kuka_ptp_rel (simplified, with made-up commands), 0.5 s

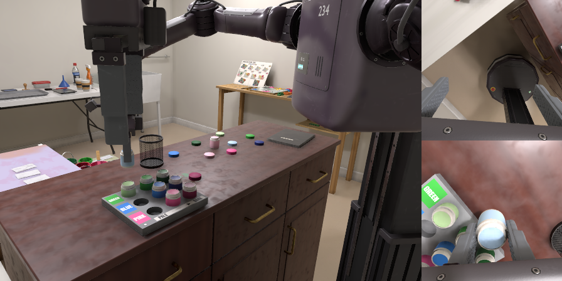R joints 98 39 -117 84 -69 8 125, 540 -246 103, 0 0 -100, 17 -99 0, 37. L joints -31 139 44 110 -76 38 146, 450 245 342, 0 0 -100, 0 -100 0, 110. Torso joints 841. Base. Camera 392 587 429, -10 -94 -32, -99 10 3

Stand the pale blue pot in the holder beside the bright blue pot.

R: PTP_REL {A1 -1.26, A2 -7.47, A3 5.28, A4 9.02, A5 -2.82, A6 -3.60, A7 16.08}
R: GRIP(0.1)
